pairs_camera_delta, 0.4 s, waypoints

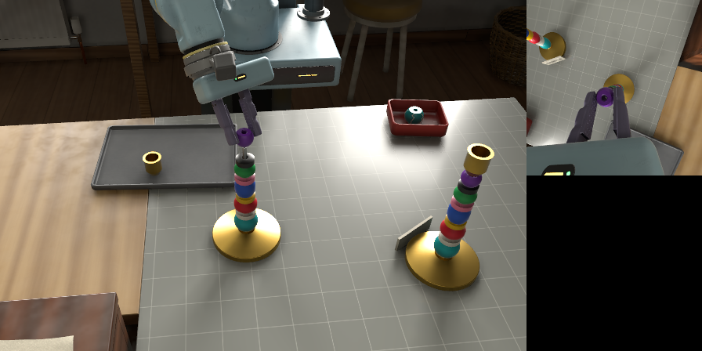R -38 -56 724, 33 93 15, -84 36 -40, 24. Camera 656, 0 -74 -67

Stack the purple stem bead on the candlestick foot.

position x=+0 y=+19 z=+18 grip=-24
